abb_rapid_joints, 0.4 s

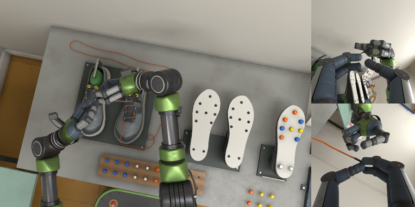R joints -16 44 65 50 -89 -112, 619 167 387, -46 88 -12, -56 -19 80, 0, tips 0 -5 128, 12 5 131, -12 4 131. L joints 15 -4 104 127 -70 46, 593 165 358, 84 -53 8, -34 -40 85, 5, tips 0 12 130, 12 -11 131, -12 -11 131. Torso joints 674. Base. Camera 489 -66 1452, 13 4 -99, 19 -98 -1
T_ROB_R: MoveAbsJ [-16.4,44.2,65.0,49.6,-88.6,-111.8], vmax, fine, tool0;
T_ROB_R: g_MoveTo 0.0;
T_ROB_R: Set_thumb [0.0,-4.6,128.2];
T_ROB_R: Set_index [11.5,5.3,130.8];
T_ROB_R: Set_middle [-11.5,4.5,130.5];
T_ROB_L: MoveAbsJ [14.6,-3.8,103.7,126.6,-69.6,45.7], vmax, fine, tool0;
T_ROB_L: g_MoveTo 5.2;
T_ROB_L: Set_thumb [0.0,11.7,129.7];
T_ROB_L: Set_index [11.5,-10.7,130.6];
T_ROB_L: Set_middle [-11.5,-10.5,130.9];
Set_torso [673.7];
Set_base [0.0,0.0,0.0];

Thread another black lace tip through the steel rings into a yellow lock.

T_ROB_R: Set_thumb [0.0,-3.3,127.4];
T_ROB_R: Set_index [11.5,3.1,129.4];
T_ROB_R: Set_middle [-11.5,3.2,130.1];
T_ROB_L: MoveAbsJ [17.3,5.4,93.5,125.7,-85.8,49.3], vmax, fine, tool0;
T_ROB_L: Set_thumb [0.0,11.1,129.6];
T_ROB_L: Set_index [11.5,-10.3,130.7];
T_ROB_L: Set_middle [-11.5,-10.6,130.9];
Set_base [-0.1,0.0,0.0];
